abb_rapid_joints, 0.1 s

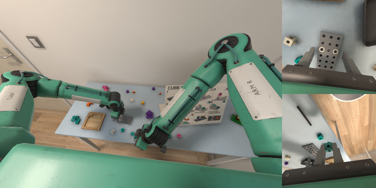R joints 100 1 -135 133 27 -45 -91, 303 51 891, 14 43 -89, -95 31 0, 19. L joints 79 44 -116 114 67 -64 -20, 461 201 815, 1 1 -100, 99 -13 1, 74. Torso joints 701. Base. Head 6 50. Camera 132 10 1488, 64 7 -77, 11 -99 0
T_ROB_R: MoveAbsJ [99.8,1.4,-135.2,133.2,27.4,-45.1,-90.6], vmax, fine, tool0;
T_ROB_R: g_MoveTo 19.1;
T_ROB_L: MoveAbsJ [79.3,43.6,-115.9,113.7,66.6,-64.3,-20.0], vmax, fine, tool0;
T_ROB_L: g_MoveTo 74.2;
Set_torso [701.3];
Set_base [0.0,0.0,0.0];
Set_head [6.2,50.0];

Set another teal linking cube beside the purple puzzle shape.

T_ROB_R: MoveAbsJ [97.6,3.7,-134.5,132.6,27.2,-46.4,-87.5], vmax, fine, tool0;
T_ROB_R: g_MoveTo 0.1;
T_ROB_L: MoveAbsJ [79.2,43.5,-115.9,113.7,66.7,-64.4,-20.0], vmax, fine, tool0;
Set_base [0.1,0.1,0.0];
